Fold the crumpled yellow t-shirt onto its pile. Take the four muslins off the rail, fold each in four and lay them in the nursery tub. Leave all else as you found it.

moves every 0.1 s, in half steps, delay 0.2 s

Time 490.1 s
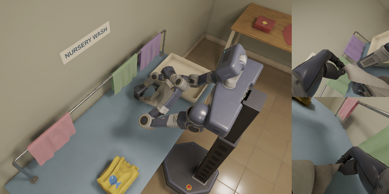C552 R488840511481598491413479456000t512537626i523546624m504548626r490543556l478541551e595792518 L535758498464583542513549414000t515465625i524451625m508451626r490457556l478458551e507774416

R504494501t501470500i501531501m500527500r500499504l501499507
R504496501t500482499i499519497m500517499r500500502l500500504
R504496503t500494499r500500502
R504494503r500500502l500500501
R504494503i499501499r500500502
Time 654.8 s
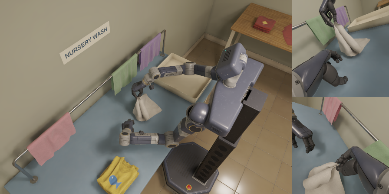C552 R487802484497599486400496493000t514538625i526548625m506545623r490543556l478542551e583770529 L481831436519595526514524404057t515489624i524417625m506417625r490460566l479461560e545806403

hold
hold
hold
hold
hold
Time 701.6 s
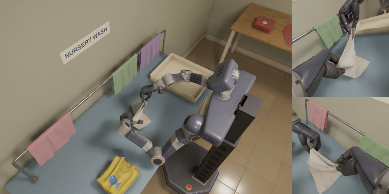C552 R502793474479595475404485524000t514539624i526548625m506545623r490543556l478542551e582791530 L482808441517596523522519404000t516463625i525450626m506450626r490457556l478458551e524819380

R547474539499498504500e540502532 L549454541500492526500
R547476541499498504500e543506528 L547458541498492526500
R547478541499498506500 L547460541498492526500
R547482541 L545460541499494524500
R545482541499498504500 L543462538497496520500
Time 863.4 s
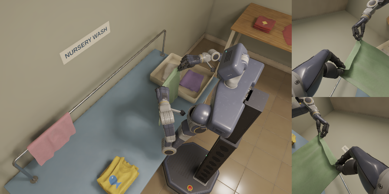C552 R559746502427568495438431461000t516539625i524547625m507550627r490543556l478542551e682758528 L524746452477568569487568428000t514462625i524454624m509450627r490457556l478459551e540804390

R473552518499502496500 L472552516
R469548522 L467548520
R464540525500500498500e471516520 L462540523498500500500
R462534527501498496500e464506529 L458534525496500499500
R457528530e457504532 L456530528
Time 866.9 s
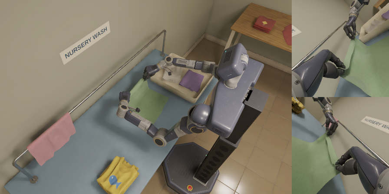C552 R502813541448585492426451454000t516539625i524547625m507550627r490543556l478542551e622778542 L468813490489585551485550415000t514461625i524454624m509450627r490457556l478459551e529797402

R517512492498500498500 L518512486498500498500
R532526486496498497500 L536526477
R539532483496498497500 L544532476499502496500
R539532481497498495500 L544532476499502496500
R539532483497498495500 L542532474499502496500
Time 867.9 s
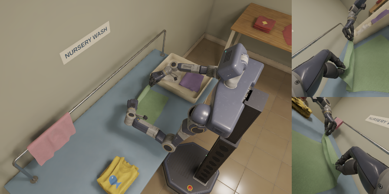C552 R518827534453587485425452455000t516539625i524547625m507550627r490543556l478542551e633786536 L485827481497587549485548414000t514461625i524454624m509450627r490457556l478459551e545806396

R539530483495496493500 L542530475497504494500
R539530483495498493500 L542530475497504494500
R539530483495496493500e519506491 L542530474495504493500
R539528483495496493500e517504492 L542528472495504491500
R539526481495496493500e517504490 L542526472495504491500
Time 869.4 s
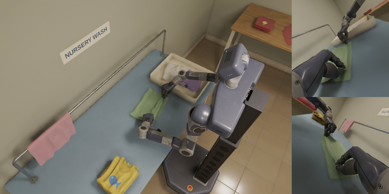C552 R543846521468590470423457453000t516539625i524547625m507551627r490543556l478542551e647792526 L516846463517590540484542411000t514461625i524454624m509449628r490457556l478459551e570810392

R508498497 L503498494
R513498494 L505498493
R515498492 L505498491
R515498494 L505498493
R510498497 L503500494
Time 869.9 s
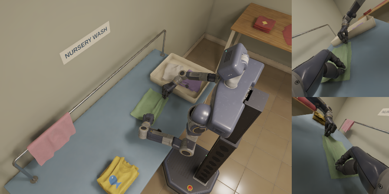C552 R545846520469590470423457453000t516539625i524547625m507551627r490543556l478542551e649792525 L517846463517590540484542411000t514461625i524454624m509449628r490457556l478459551e571810392

Re503494508
hold
hold
hold
R504498501t501516494i498495498m498492495r500500501 L499496494t502485494i498504498m497508494r499500501l500500501
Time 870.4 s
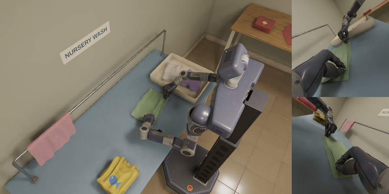C552 R546846519469590470423457453000t516539625i524547625m507551627r490543556l478542551e650792525 L517847462517590540484542411000t514461625i524454624m509449628r490457556l478459551e571810392

R508496503t500501498i501508502m499505498r500500503l501498502 L497496492t502499498i501490502m498496497r500503503l500500503
R508496503t499485499i503522501m499520499r500498509l500499505 L497496492t501515500i501480502m498482498r500504506l501502507
R508496503t500480500i501524501m500522499l501498507 L499494492t501520500i501478501m499480498r500501505l501502504
R506494499t500481500i500519499m500517499r500499505l500499505 L501496492t500518500i500482499m499483499r500500504l500501502
R506494499t500491500i498510499m500507499r500500502 L501496492t500508500i499490499m499492500r500500502l500500502
R506496501t500498500i499503499l500500502 L501496494m500498500r500500502
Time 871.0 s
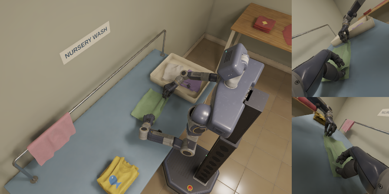C552 R547846520469590470422457453030t515524625i525568626m507571626r490541564l479539557e651791525 L517846461517590540485542411029t515476624i525433626m507430625r490460562l478460556e572810392

R506496501 L501496494r500500502
Rm500499500 Lr500500502l501500501
Lr500500502
L500500498l500500501
hold
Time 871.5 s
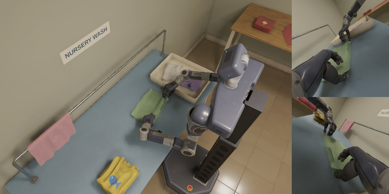C552 R549845521469590470423457453039t515520625i524574625m507574625r490541566l478539560e652791525 L517845460517590540485542411040t515481624i524426625m507426625r490460566l479460559e572810392

hold
hold
R500500498
L498500500
R500500500
L500500498
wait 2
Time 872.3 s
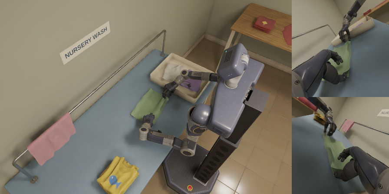C552 R548845521469590470423457453039t515520625i524574625m507574625r490541566l478539560e652791525 L516845460517590540485542411040t515481624i524426625m507426625r490460566l478460559e571810392

R508488503 L498492488
R513480506 L495486477
R515476508 L494484473
R515478508 L493484475
R509486505 L496490485
hold
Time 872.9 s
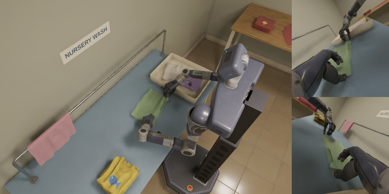C552 R551841523469590470423457453039t515520625i524574625m507574625r490541566l478539560e655790525 L515843455516590540485542411040t515481624i524426625m507426625r490460566l478460559e572810392

L500500498
hold
R497496495500498498500t500496500i500504500m500504500 L499496494t500504500i500496500m500496500
R478478483505496495500t500494500i500506500m500507500 L483480479498498500500t500511500i500488500m500489500
R458460470511494493500e474474541 L463464465496496499500
R447454462513494492500i500503500m500503500e463466551 L457460458496496499500t500507500
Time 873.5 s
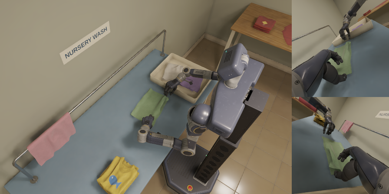C552 R551840523470591470422459452043t515518625i524576625m507576625r490541566l478539560e654788528 L514841453517590539485542411044t515483625i524424625m507423625r490460566l478460559e570810392

R445458460511494491500e453464550 L459464460496496499500
R445466462511494491500 L461470464496494499500
R447474462513494492500 L466478471496494499500
R445486460511494493500 L469488476494494497500
R441496460511492493500e416472525 L470494480494494497500
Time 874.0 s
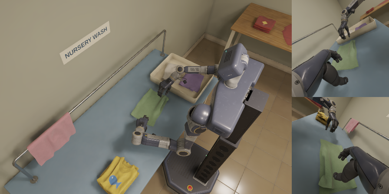C552 R536830513480596479423472443051t515514625i524580625m507580625r490541566l478539560e639778541 L502832443515592537489538408062t515492625i524414625m507415625r490460566l478460559e561809391

R437500459511492491500 L472498484496492497500
R435502459511492491500 L474500486496492497500
R433502456511492491500 L473500488494492497500
R434504454511492491500e397474488 L475498489494492499500
R434504454511492491500e398472480 L475498490494492499500
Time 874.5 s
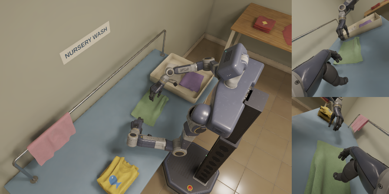C552 R519829502490599488426484435051t515514625i524580625m507580625r490541566l478539560e613771544 L494831438515593533497534406062t515492625i524414625m507415625r490460566l478460559e555808390

R433506456511492491500e401476468 L477500491494492497500
R435506457511492493500e407480457 L479498493496492497500
R439506459511492493500e412482449 L478498495496492497500
R447508462511492491500e419482444 L480498495494492497500
R452510465511492491500 L480498497494492499500
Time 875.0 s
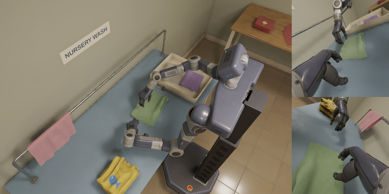C552 R500831490499600498430498428051t515514625i524580625m507580625r490541566l478539560e586765534 L487831436515594530505530405062t515492625i524414625m507415625r490460566l478460559e550807390

R455510472509492495500 L482498500496494499500
R463512475506494497500 L484498500498496500500
R471516478 L486498500
R474520480 L488498500
R478526483 L488498500500500500500
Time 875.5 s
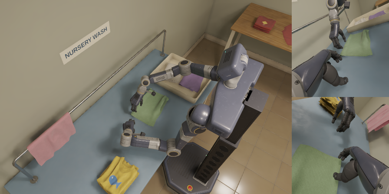C552 R487835482506600506436509424051t515514625i524580625m507580625r490541566l478539560e571763518 L481831435515595527511526404062t515492625i524414625m507415625r490460566l478460559e546806389

R482526485 L488498500
R491516491 L494498501
hold
hold
hold
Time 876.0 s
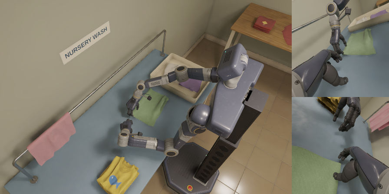C552 R482841478506600507436509424051t515514625i524580625m507580625r490541566l478539560e566765509 L478831435515595527511526404062t515492625i524414625m507415625r490460566l478460559e543805389

hold
hold
R504498501
L504498501
R506496503
hold
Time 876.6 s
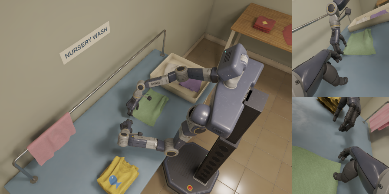C552 R482840478505600507436509424051t515514625i524580625m507580625r490541566l478539560e567765509 L478831435515595527511526404062t515492625i524414625m507415625r490460566l478460559e543805389

R504498501
hold
R504508501
R504524503
R504534501
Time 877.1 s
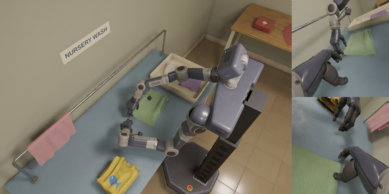C552 R482841479505600507436509424051t515514625i524580625m507580625r490541566l478539560e567765509 L478831435515595527511526404062t515492625i524414625m507415625r490460566l478460559e544805389

R506536501
R506528503
R504512503
hold
hold
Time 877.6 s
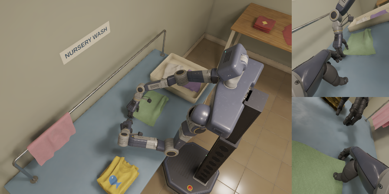C552 R482849479506600506436508424051t515514625i524580625m507580625r490541566l478539560e566768502 L478831435515595527511526404062t515492625i524414625m507415625r490460566l478460559e544805389

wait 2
Rt500505500i500496500m500496500
Rt500506500i500495500m500495500
Ri500495500m500495500
Rt500504500i500495500m500495500
Rt500504500i500495500m500495500
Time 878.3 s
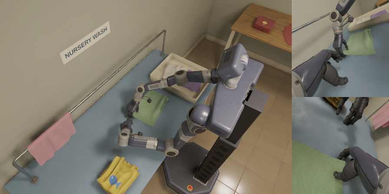C552 R482849479505600507436509424042t515519625i524576625m507576625r490541566l478539560e566768502 L478831435515595527511526404062t515492625i524414625m507415625r490460566l478460559e544805389

Rt500504500i500495500m500495500
Rt500504500i500495500m500495500
Rt500505500i500495500m500495500
Rt500505500i500495500m500495500
Rt500505500i500495500m500495500
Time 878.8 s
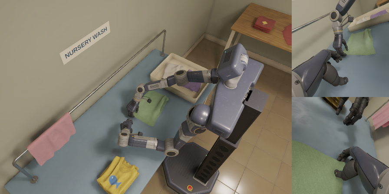C552 R482849479505600506436508424028t515525625i524568625m506568625r490541566l478539560e566768502 L478831435515595527511526404062t515492625i524414625m507415625r490460566l478460559e544805389

Rt500505500i500495500m500495500
Rt500505500i500495500m500495500
Rt500505500i500495500m500495500
Rt500505500i500495500m500495500
Rt500505500i500495500m500494500
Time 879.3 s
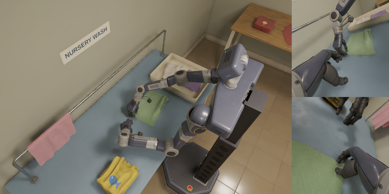C552 R482849479505600506436509424012t515532625i524560625m506560626r490541566l478539560e566768502 L478831435515595527511526404062t515492625i524414625m507415625r490460566l478460559e544805389

Rt500506500i500494500m500494500
Rt500506500i500494500m500494500
Rt499506500i500494500m500494500
Rt500507499i500493498m500493499
Ri499496499m499497499
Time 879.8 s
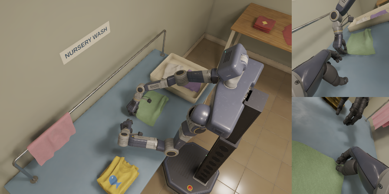C552 R482849479505600506436508424000t515538626i525553626m507553627r490541566l478539560e566768502 L478831435515595527511526404062t515492625i524414625m507415625r490460566l478460559e544805389

Rt500511496i498494498m499494496l500500499
Rt501517494i497492497m499491495r500500497l501500497
Rt501520492i497490496m499490494
Rt501520493r500500497l501501497
Rm498490495r500500497l501501497
hold
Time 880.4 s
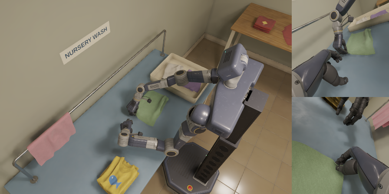C552 R482849479505600506436509424000t515538626i525551626m507552627r490541563l479539557e566768502 L478831435515595527511526404062t515492625i524414625m507415625r490460566l478460559e544805389

Rr500500497l500500498
R504494499l500500498
R504478499r500501497l500500498
R503460496l500501498
R503452496r500501498e500476528
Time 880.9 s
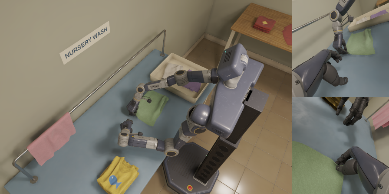C552 R482847479505600507436509424000t515538626i525550626m506553627r490541559l479540553e566768504 L478831435515595527511526404062t515492625i524414625m507415625r490460566l478460559e544805389

R505450497l500501499
R505452497r499501499l500501499
R503452494
R503452494r500501499
R503452496r500501499
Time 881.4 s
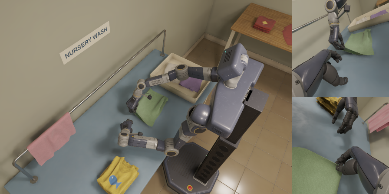C552 R482834477505600507436508424000t515538626i525550626m506553627r490542557l478542551e567762512 L478831435515595527511526404062t515492625i524414625m507415625r490460566l478460559e544805389

R503452496
R503454496
R502472498
hold
hold
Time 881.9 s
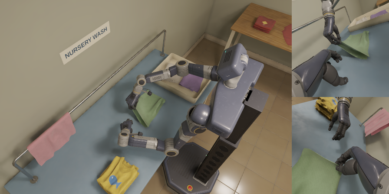C552 R482823477505600507436509424000t515538626i525550626m506553627r490543556l478542551e567757516 L478831435515595527511526404062t515492625i524414625m507415625r490460566l478460559e544805389

hold
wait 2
R508480501e497484508
R510464501
R512458502
R512460502
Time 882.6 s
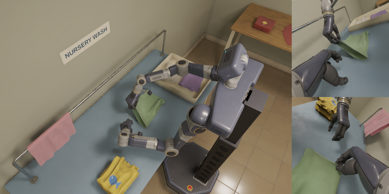C552 R482821476505600507436509424000t515538626i525550626m506553627r490543556l478542551e567754518 L478831435515595527511526404062t515492625i524414625m507415625r490460566l478460559e544805389

R512458502
R512458502
R510460501
R510462503
R508476501
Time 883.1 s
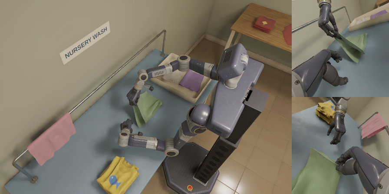C552 R484810477505600507436508424000t515538626i525550626m506553627r490543556l478542551e569749522 L478831435515595527511526404062t515492625i524414625m507415625r490460566l478460559e544805389

hold
hold
hold
hold
hold
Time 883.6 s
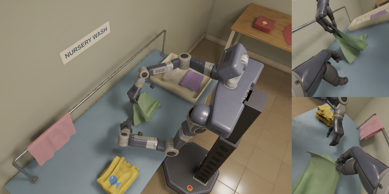C552 R485806477505600507436508424000t515538626i525550626m506553627r490543556l478542551e569748523 L478831435515595527511526404062t515492625i524414625m507415625r490460566l478460559e544805389

hold
hold
hold
hold
hold
